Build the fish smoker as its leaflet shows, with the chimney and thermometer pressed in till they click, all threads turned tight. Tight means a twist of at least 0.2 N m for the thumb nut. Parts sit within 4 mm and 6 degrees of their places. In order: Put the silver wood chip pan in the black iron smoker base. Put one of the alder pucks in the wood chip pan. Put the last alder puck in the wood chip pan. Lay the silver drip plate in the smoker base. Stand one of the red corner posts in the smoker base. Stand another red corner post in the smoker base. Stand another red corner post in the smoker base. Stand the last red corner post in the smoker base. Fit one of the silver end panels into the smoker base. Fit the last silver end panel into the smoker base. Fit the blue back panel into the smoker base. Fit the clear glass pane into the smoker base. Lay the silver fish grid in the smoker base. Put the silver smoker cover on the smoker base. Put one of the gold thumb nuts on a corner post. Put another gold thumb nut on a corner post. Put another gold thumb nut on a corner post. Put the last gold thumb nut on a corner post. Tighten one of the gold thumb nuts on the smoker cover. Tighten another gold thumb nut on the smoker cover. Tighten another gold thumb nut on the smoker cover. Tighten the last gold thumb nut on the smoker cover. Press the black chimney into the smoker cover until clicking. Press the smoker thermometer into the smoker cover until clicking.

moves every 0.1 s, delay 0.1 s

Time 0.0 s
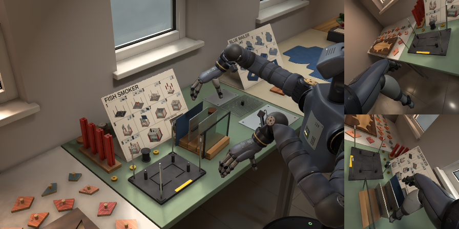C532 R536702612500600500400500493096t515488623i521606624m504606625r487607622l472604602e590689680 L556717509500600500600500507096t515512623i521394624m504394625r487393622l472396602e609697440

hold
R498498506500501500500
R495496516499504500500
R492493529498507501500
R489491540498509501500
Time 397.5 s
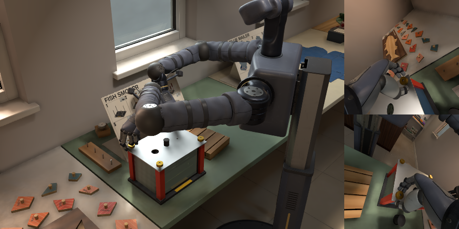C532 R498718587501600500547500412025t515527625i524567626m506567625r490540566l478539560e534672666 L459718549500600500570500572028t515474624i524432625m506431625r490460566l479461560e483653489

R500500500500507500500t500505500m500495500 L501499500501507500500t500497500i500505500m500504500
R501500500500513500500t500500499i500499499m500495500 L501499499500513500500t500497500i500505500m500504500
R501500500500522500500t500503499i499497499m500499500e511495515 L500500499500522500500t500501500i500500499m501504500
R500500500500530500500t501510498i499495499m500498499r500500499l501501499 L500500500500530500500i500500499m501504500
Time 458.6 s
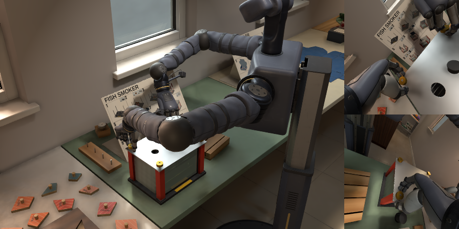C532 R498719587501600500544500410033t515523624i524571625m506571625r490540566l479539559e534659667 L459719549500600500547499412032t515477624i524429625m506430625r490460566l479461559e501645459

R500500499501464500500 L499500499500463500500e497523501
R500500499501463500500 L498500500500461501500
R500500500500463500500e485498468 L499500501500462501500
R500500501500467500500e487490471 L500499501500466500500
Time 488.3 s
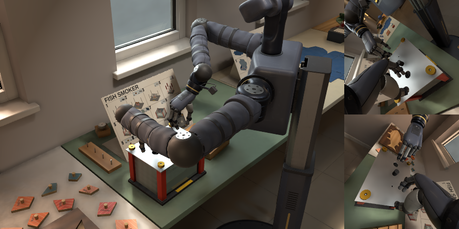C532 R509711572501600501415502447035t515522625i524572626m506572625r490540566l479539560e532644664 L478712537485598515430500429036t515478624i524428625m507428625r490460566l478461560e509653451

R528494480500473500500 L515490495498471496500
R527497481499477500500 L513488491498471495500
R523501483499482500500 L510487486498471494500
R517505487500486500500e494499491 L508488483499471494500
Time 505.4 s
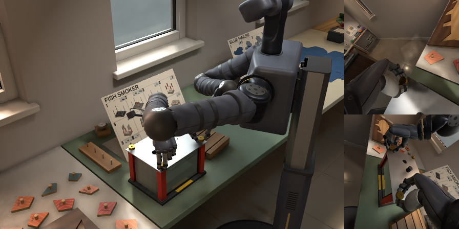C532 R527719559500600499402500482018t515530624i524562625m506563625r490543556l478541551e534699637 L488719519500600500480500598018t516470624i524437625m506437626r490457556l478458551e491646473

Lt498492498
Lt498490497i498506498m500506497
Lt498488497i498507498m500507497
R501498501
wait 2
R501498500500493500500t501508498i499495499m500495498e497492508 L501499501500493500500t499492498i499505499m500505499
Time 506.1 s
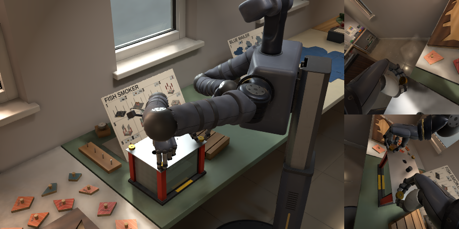C532 R527719559500600500402500481018t515530624i524562625m506563625r490543556l478541551e534699637 L488719519500600500480500598018t515470624i524437625m506437625r490457556l478458551e491646472

R501498500500485500500t500502500i500499500m500499500e494482518 L501499501500485500500t500498500i500501500m500501500
R501498501500477500500t500499500i500501500m500501500 L501499501500477500500t500501500i500499500m500499500
R501499501500468500500t499498500i500502500m500503500 L501499500500469500500t501502500i500498500m500498500
R501499501500459500500t499497500i500504500m500504500e510488539 L501500500500459500500t500504499i500497499m500497499e506502490
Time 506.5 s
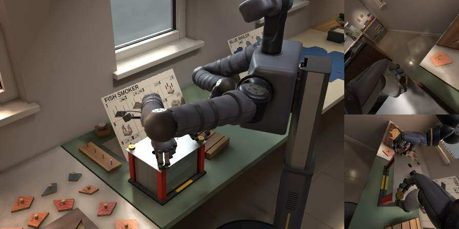C532 R527718559500600500410500456021t516528624i524564625m506564626r490543556l478541551e533694644 L488719520500600500455500589021t515471624i524435626m506435626r490457556l478458551e491646472

R500500501499452500500t499495500i500506500m500506500r500499501l500500501 L500500500500452500500t501505500i500495500m500494500r500501501l500500501
R500500501499449500500i500506500r500498504l500500503 L499500500500450500500t501506500r500502504l500502504
R499500501499450500500i500503500r500499503l500499503e499469523 L500500498500450500500t500503500m500497500r500501503l500501503e515504476
R499499499499452499500r500499506l501498505e490456513 L500500498500452500500t500501500r500502506l500501504
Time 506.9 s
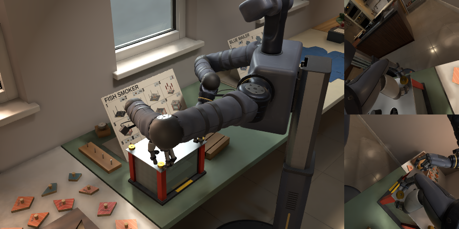C532 R527718559499600501461500408031t515524624i524570626m506570626r490542558l478541553e536686659 L488719520500600500408500538032t515477624i524430626m506430626r490458558l478459553e495648466

R499499500499454499500l501499503e486453503 L500500499501455501500r500501504
R499499500499456499500l500500503 L500500499501456501500l501502504
R499500500500455499500r500500502l500500502 L501499499500455500500r500500502
R500500500500452500500r500500502 L501499499500453500500r500500502l501501503
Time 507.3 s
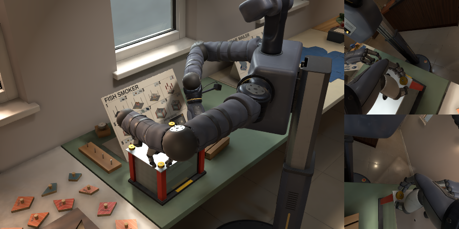C532 R527718559500600500528500404032t515523624i524570626m506571626r490541563l478540557e531670660 L488719519500600500405500470032t515477624i524430626m506430626r490460563l478461557e504650455

R500500500500449500500r500500502 L500500499500450500500r500500502
R500500499500447499500l501500501e483500457 L501500499500447500500r500500502
R500500499500445499500r500499501 L501500499500446501500
R500500499501445500500 L501500500500446501500
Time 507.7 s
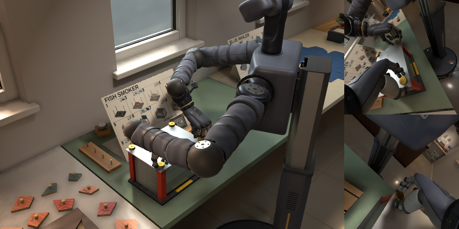C532 R526718559501600499587499451032t515523624i524570626m506571626r490541565l479540559e525672646 L488718519501600499453499412032t515477624i524430626m506430626r490460565l479461559e520654443

R500500500501448501500l500499501e489491453 L502500500501449501500
R500500500501452501500 L502500501501453501500e541509487
R500501501501456500500 L501499501500457501500
R500501501501460500500 L500499502500460500500
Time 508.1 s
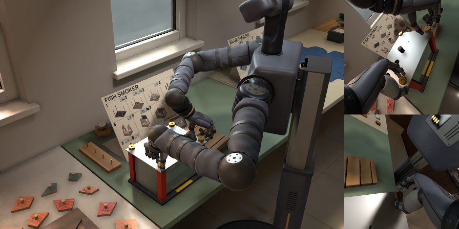C532 R526718558501600500597500524032t515523624i524570626m506571626r490540566l479539560e520669626 L488719519500600500526500403032t515477624i524430626m506430626r490460566l479461559e539657435

R500500501501467501500 L501500501500467500500
R500500500500475501500e499491484 L501500501500475501500e508504498
R500500500500486500500 L500499501500485501500
R500500500501495500500
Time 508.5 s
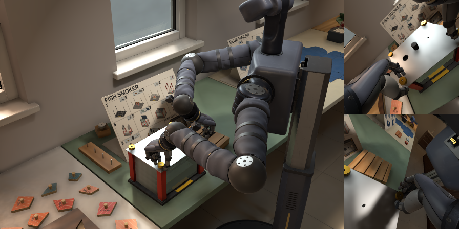C532 R526718559500600500577500564032t515523624i524570626m506571626r490540566l479539560e519666616 L488718519500600500565500424032t515477624i524430626m506430626r490460566l479461559e546658434

hold
hold
hold
hold
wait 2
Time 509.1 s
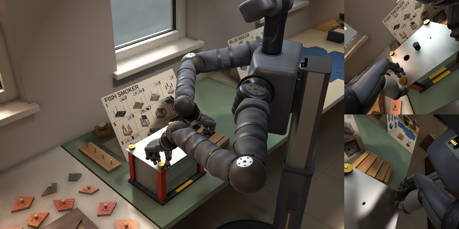C532 R526718558500600501576499565032t515523624i524570626m506571626r490540566l479539560e519665615 L488718519500600500566500425032t515477624i524430626m506430626r490460566l479461559e546659434

R499501500
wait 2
Rt500502500i500498500m500498500 Lt500499501i500503500m500502500
R500499501500501500500t500505500i500494500m500494500 L500500500500501499500t500496501i500506500m500506500
R500499501500502500500 L500500500500502499500t500495500i500507500
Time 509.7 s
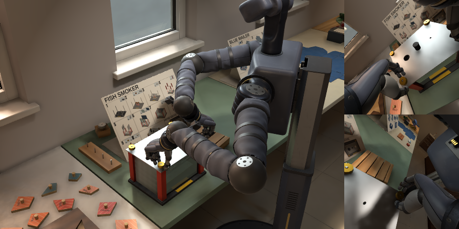C532 R526718558500600501576499565032t515524624i524570626m506570626r490540566l479539560e519666615 L488718519500600500566500425032t515477624i524431626m506430626r490460566l479461559e546659434

R500500501499503500500t500505500i500494500m500494500 L500500500500503500500t500493500i500507500m500506500
R500500500499507500500t500504500i500494500m500494500 L500500500500508501500t500494500i500507500m500506500
R500500500500514500500t500502500i500494500m500494500 L500500500500514500500t500498500i500502500m500506500
R500500500500523500500t501504499i499497499m500497499 L500500499500523499500t500495498i499504498m500503498
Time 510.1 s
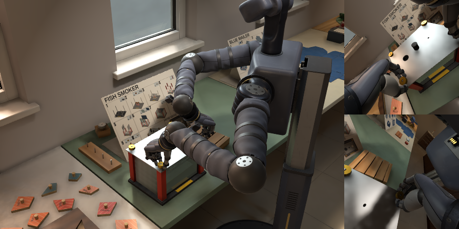C532 R526718559500600500580500560021t515528625i524564626m506564626r490540566l479539560e519666617 L488718519500600500561500421020t515472625i524438626m506436626r490460566l479461559e545659434

R500500500500531500500t502510497i499496498m500496497r500501498l501501498 L500501499500531499500t500489496i498506497m500504497r500500498l500499498
R499501500500538500500t503516495i498494497m500494496r500500497e502506527 L500501499500538500500t500484495i498509497m499507496r500500497l501500497
R500500500500543500500t502514496r500500497l501500497 L500500500500543500500t500486496l501499497
R500500501500547500500t502514496i498491498m499492497r500500497l500500497 L500499500500547500500r500500497l501499498
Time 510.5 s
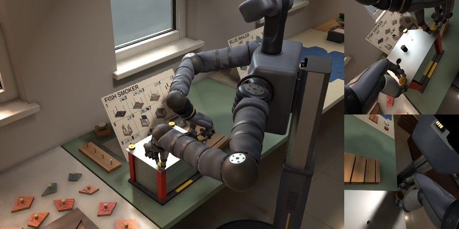C532 R526718559500600500598500520018t515530624i524563626m506563626r490540564l479540558e520669625 L488719519500600499521499402018t516470624i524438626m506437625r490460564l479461558e540657435

R500500501499551500500r500500497e510507546 L499499500500551500500r500500497l500500498
R500500501499554500500r500500497l500500498 L499500500500554500500l500500498
R500500501500554500500i499491497m500492497r500500497l500501498e510504529 L499499500500555500500r500500497l500500498e451488528
R500500501500553500500e517498544 L499499501500554499500
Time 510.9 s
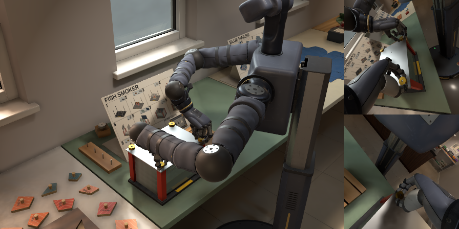C532 R526718559500600500585500447018t515530624i524563626m506563625r490540561l479540555e524672644 L488719519499600500449500414018t516470624i524438626m506437625r490460561l479460555e523654442

R500500501499551501500r500501497l500501498 L499499501499551499500t500486496m500506498r500499497l500499498
R500500501499548501500 L500500501499548500500
R500500501499545500500l500501498 L500500501500545500500
R501500501499543500500e509502514 L500499501500543500500t499486496r500499499l500499499
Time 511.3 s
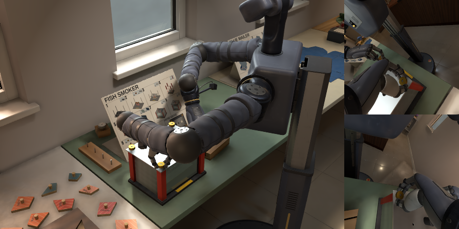C532 R526718559500600501525500403018t515530624i524563626m506562625r490541557l478541553e530669659 L488719519500600500404500473018t516471624i524439626m506438625r490459558l478459552e505649454

R501500501500542500500r499501499 L500499501499543500500
R501500501500543500500 L500500502499544501500
R500500501500546501500 L501500502499546501500r499499499l500500499
R500500500500550501500r500502499 L501499502499549501500e486495520
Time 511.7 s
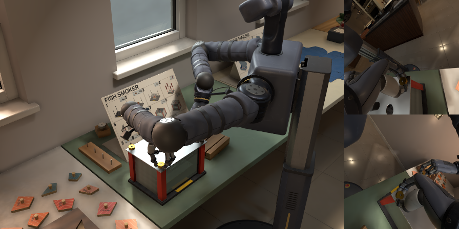C532 R526718559501600500462500407018t514530624i524563626m506563625r490542556l478542551e533672662 L488719519500600501407500537018t516471624i524439626m506438625r490458557l478458552e496648464

R500500500500550500500 L501499501499549500500
R500500500501544500500 L501500501499545500500
R500500500501536500500 L501500501500537501500e496495508
R500500500501528500500 L501499501500527501500
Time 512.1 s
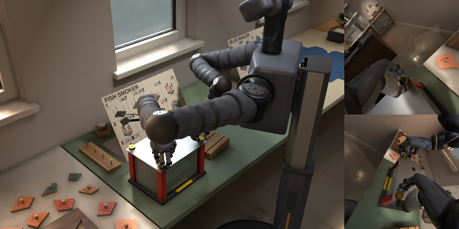C532 R526718559500600499411500454018t515530624i524562625m506562625r490543556l478542551e529682649 L488719519501600500453500588018t516471624i524438626m506438625r490458556l478458551e492647471

R500500501501518500500 L501499501500518500500t498486496
R500500501502508500500
L501499501500502501500
hold
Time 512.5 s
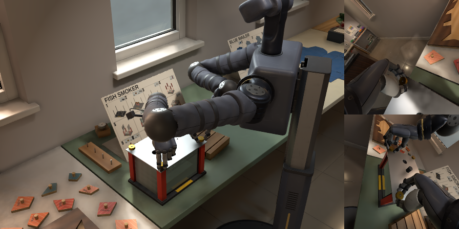C532 R526718559500600499402500481018t514529624i524562625m506562625r490543556l478542551e528687640 L488719519501600500480500598018t516471624i524438626m506438625r490458556l478458551e491646472

Rt503515496m500494498
R501499501500500501500 L501500501500500500500
hold
R500500500500500500500 L501499501
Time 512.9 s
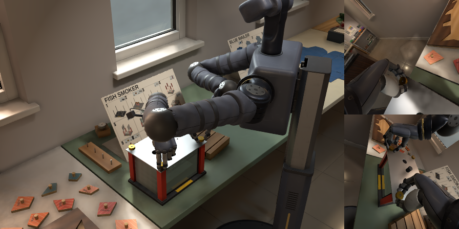C532 R526718559500600500402500481018t515529624i524562625m506562625r490543556l478542551e528686640 L488719519501600500480500598018t516471624i524438626m506438625r490458556l478458551e491646472

hold
R501500500500498500500t501510498i499495499m500496499 L501499500500498501500t498491497i499505498m500504498
R501500501500492500500t500503500i500499500m500499500 L501500500500492501500t500498500i500501500m500501500
R501500501500484500500t500499500i500501500m500501500 L502499501500484501500t500501500i500499500m500499500
